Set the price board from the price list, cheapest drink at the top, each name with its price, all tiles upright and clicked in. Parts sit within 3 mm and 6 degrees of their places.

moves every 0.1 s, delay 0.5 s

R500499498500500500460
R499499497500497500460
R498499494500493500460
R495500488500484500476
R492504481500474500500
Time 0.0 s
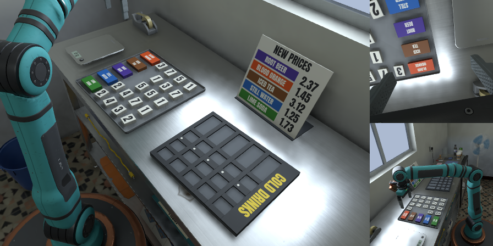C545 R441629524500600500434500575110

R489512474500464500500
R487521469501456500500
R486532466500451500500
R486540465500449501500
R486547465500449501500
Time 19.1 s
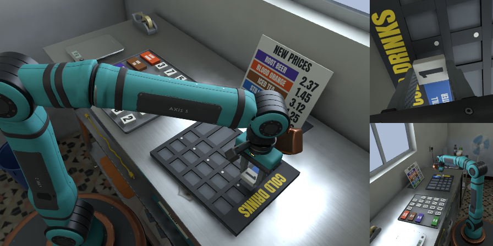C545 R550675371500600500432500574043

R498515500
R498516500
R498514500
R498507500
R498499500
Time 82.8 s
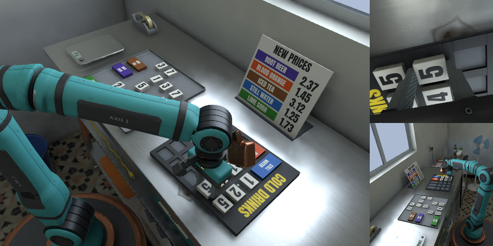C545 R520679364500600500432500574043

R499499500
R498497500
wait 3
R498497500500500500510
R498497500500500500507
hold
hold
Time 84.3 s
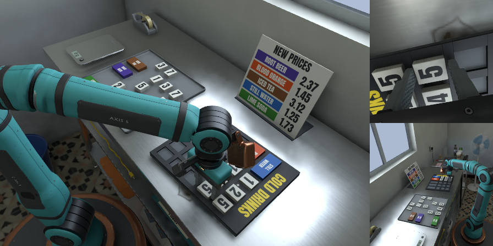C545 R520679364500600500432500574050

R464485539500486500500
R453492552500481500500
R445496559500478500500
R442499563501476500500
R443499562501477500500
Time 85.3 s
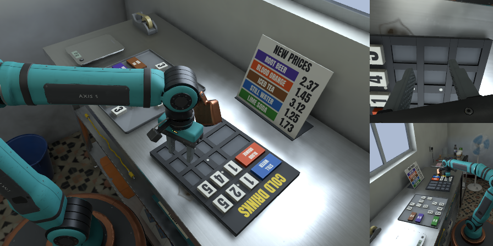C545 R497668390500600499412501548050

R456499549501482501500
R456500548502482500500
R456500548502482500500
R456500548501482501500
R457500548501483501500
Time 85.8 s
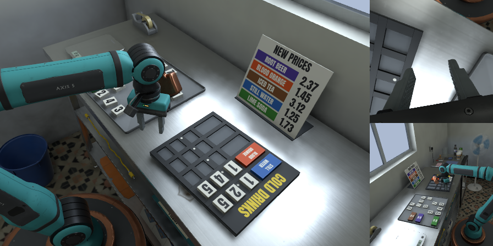C545 R476668414500600499402500518050

R456500549501482501500
R455500550501482501500
R453499551501481501500
R451500554501480501500
R449500557501479501500
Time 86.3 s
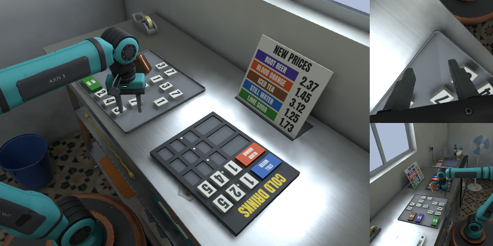C545 R458668435501600499400501491050

R447502559500478501500
R445504561500478501500
R449507556500480501500
R457509546501483501500
R471509531501489501500
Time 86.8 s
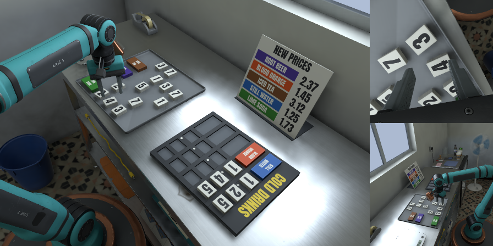C545 R438668457501600500407501463050

R484507517501493501500
R493505508
hold
hold
hold
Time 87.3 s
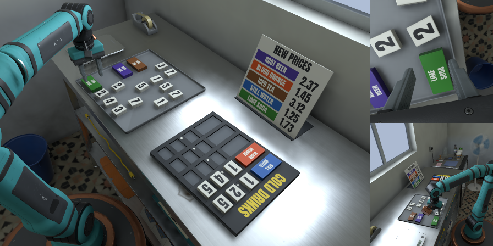C545 R417670481501600499422500437050

hold
hold
hold
R500499498
hold
hold
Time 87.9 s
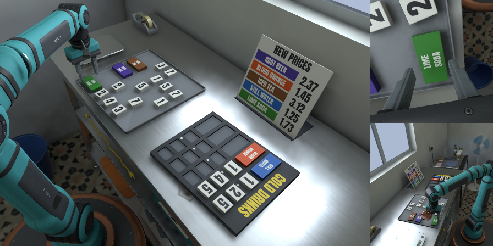C545 R415672484500600500425500434050

hold
R500507499
R500515499
R500521499
R500521499
R500515499
R500509499
R499504499
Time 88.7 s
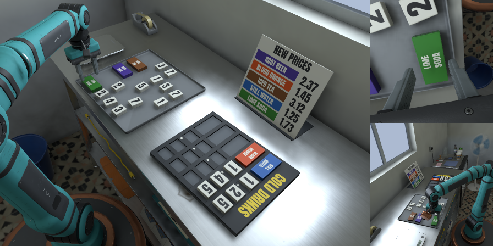C545 R415673484500600500425500434050

hold
hold
hold
R500499499500500500460
R500499499500500500460
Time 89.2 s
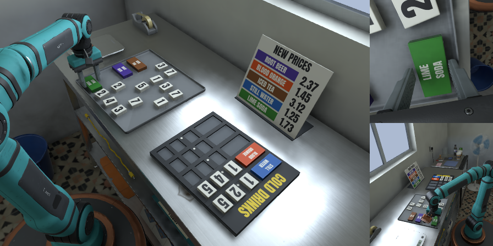C545 R415681484500600500425500434050

R500499499500500500460
R500499499500500500490
R500497499500500500490
R500490499500500500490
R500481499
R503472497500501500500
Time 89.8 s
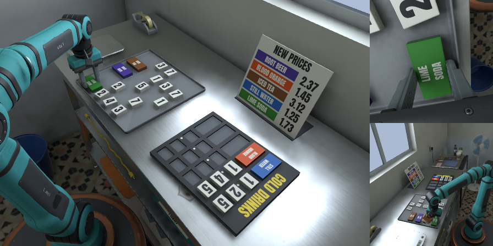C545 R415681484500600500425500434043

R508468494500503500500
R522471486500508500500
R536478477500513500500
R552487468500518500500
R563494461500521499500
R569498458500523499500
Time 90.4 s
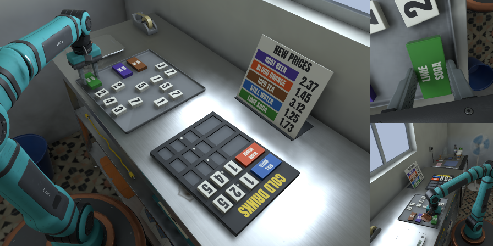C545 R415675483500600500424500435043

R571499457500524499500
R570500457499524499500
R569500458499524498500
R568500458499523498500
R569500458499523498500
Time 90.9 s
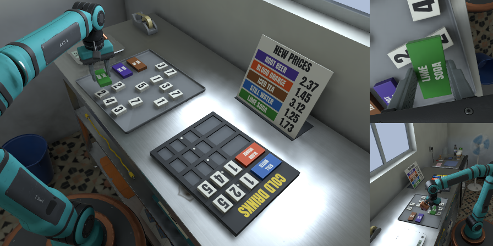C545 R435668472499600500411499454043

R570500457499524499500
R572500456499525499500
R574500454499525499500
R577499453499526499500
R580499452499527499500
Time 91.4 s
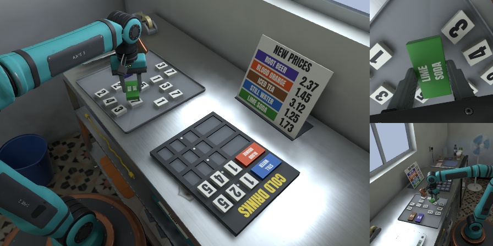C545 R465668454499600501401499488043

R581500451499527499500
R581501450499527499500
R580503451499527499500
R578506452498527499500
R568510458498523499500
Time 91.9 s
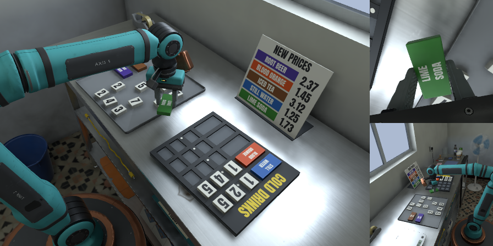C545 R497668434499600501404498526043

R556513465499519499500
R537513477499513499500
R521510487
R508506495499503499500
hold
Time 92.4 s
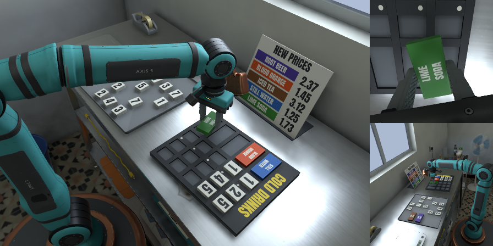C545 R531669414499600501422499563043

hold
hold
hold
hold
hold
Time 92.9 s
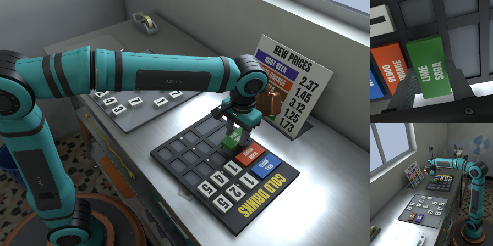C545 R544674405500600500432500574043

R498498501
hold
hold
R498499500
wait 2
R499504500
R499510499
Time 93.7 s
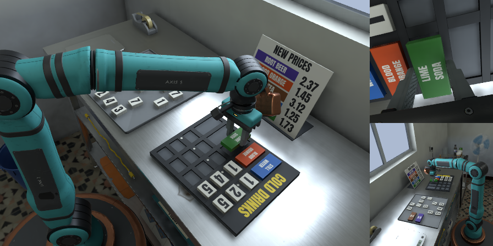C545 R544674406500600500432500574043

R499512499
R499511499
R499511500
R499513500
R498514500
R499517500
R498517500
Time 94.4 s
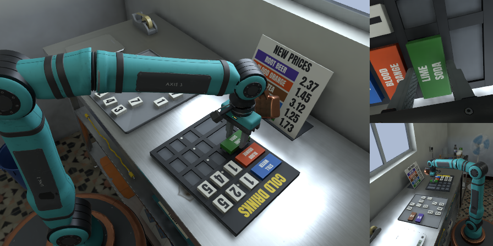C545 R544677405500600500432500574043

R498515500
R498508500
R498500500
R498498500
hold
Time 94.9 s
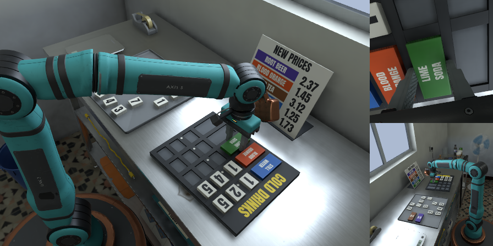C545 R544679405500600500432500574043

hold
hold
R498498500500500500510
R498498500500500500507
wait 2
R499495500
R499488500
R497480501500499500500
R494474504500497500500
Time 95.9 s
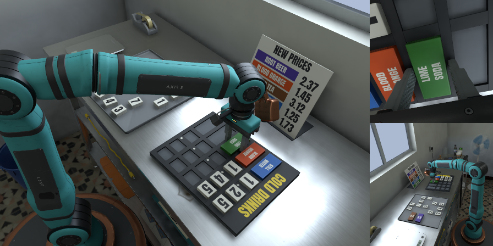C545 R544679405500600500432500574050

R486474511500492500500
R475478520500483500500
R460486532500473500500
R447492543500464500500
R438496550501458500500
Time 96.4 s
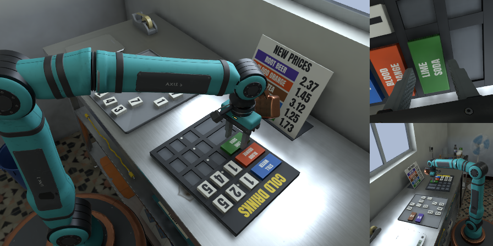C545 R544674406500600500432500573050

R434498554501455500500
R432499555501454500500
R431500555501453501500
R432501554501454501500
R434503553501455501500
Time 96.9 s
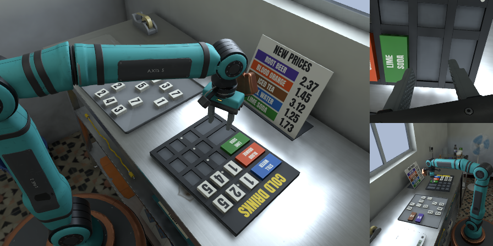C545 R527668420500600499408500539050

R440506548501459501500
R450508540501466501500
R465508528501476501500
R480508516501486501500
R490505508
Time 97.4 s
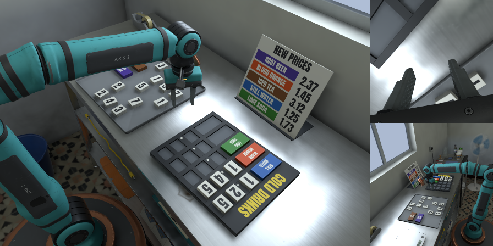C545 R498669444500600499404500471050

hold
hold
R499499499500500500500
R500499499
hold
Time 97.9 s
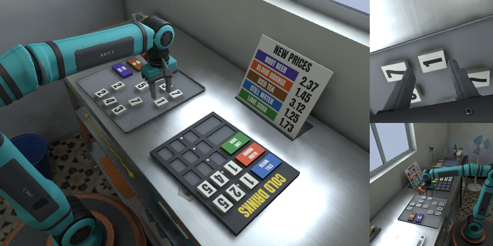C545 R484672456500600500420500440050

R500504499500500500507
R499511499
R499518498
R499521499
R499518499
R499512499
R499506499
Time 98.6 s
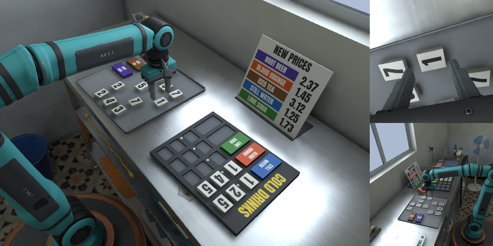C545 R483674456500600500420500439057

hold
hold
hold
hold
hold
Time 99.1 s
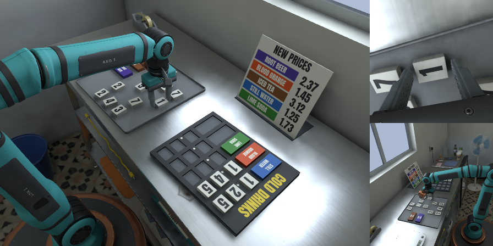C545 R483681456500600500420500439057

R500499499
hold
hold
R500499499
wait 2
R499499499500499500460
R499499499500499500460
R499499499500500500460
R500499500500500500490
R500495500500500500490
R500487499500500500490
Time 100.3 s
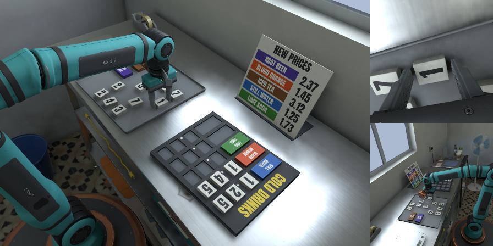C545 R483681456500600500421500439046

R500477497500501500500
R502469495500503500500
R509469487500509500500
R518474475500517500500
R529483459500527500500
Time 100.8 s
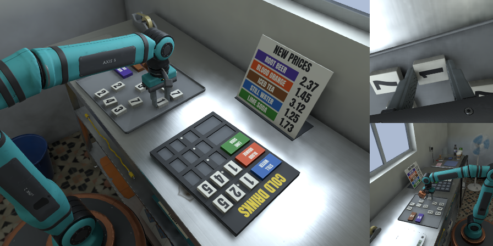C545 R483680456499600500421499439043

R539490445500536499500
R546496435499542499500
R550499431499545499500
R551500429499546499500
R551500429499547499500
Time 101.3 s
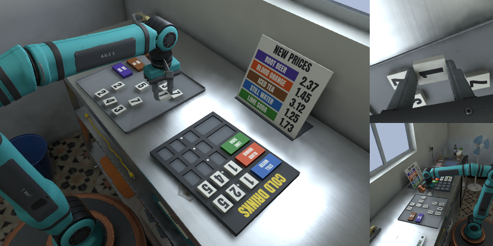C545 R489669448499600500411499454043

R550502429498547499500
R549505431498546500500
R545509438498541500500
R537512448499533499500
R526512463499523499500
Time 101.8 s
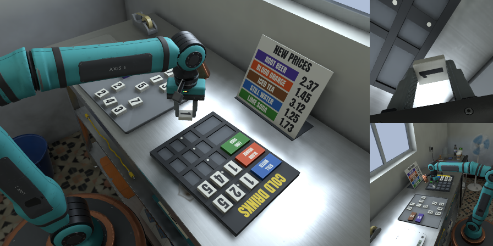C545 R510668420499600501402499519043

R514510478499514499500
R506507490
hold
hold
hold
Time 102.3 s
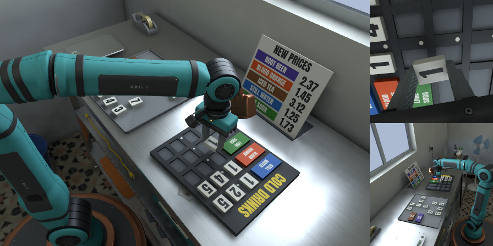C545 R528672394499600501428499569043

hold
hold
hold
R498499501
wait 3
R499504499500501500500
R499509499
